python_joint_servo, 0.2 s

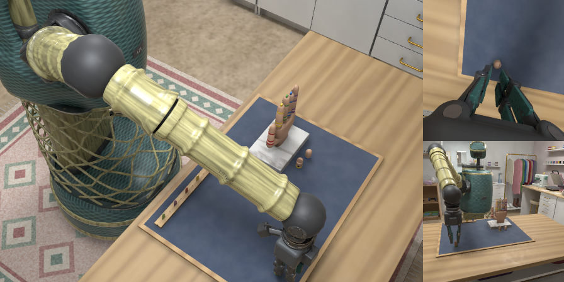R joints 135 27 9 77 -30 -60 17, 862 -459 74, 1 -1 -100, 25 97 -1, 19. Torso joints 463. Camera 912 -981 1168, -26 56 -79, 90 43 1
arm.servo_j([2.351, 0.476, 0.160, 1.340, -0.532, -1.051, 0.301])
arm.gripper.move(0.019)
torso.move(0.463)

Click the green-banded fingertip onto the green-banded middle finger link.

arm.servo_j([2.350, 0.480, 0.161, 1.347, -0.533, -1.038, 0.303])
